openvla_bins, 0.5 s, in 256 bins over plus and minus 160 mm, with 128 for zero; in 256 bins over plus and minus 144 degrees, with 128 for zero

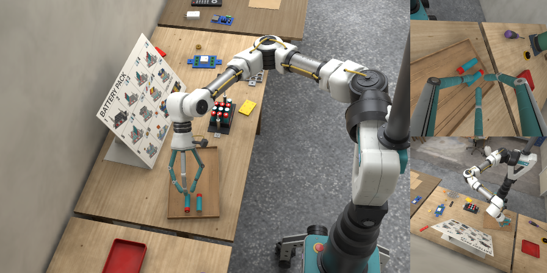R -63 181 1531, 5 98 21, -88 14 -45, 27, tips 0 -20 199, 18 10 199, -17 10 199. Base. Camera 2176, -6 -61 -79

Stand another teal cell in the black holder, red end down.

130 141 144 128 128 128 39 128 128 128 128 128 128 128 128 128 128 128 128
